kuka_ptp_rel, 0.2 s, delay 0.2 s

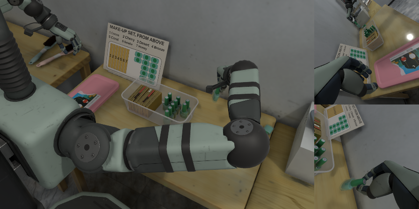R joints 128 65 52 100 35 -14 -88, 557 -287 164, 18 7 -98, 75 63 18, 3, tips 13 28 104, 14 50 105, 5 37 54, -8 36 48. L joints 140 80 59 119 65 -28 -102, 399 281 174, 1 0 -100, -47 88 -1, 23, tips 12 -22 104, 18 -57 105, 4 -57 106, -11 -57 102. Torso joints 619. Base. Camera -146 -520 795, 57 41 -71, 57 -82 -1

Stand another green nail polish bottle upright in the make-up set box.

R: PTP_REL {A1 1.57, A2 -1.01, A3 -0.08, A4 3.58, A5 1.16, A6 -4.42, A7 -8.20}
R: GRIP(0.0)
R: SET_thumb({thumb_x -0.9, thumb_y -2.1, thumb_z 0.3})
R: SET_index({index_x -1.0, index_y 1.1, index_z 0.0})
L: PTP_REL {A1 -0.03, A2 0.03, A3 -0.03, A4 0.00, A5 -0.03, A6 0.03, A7 -0.05}
L: GRIP(23.2)
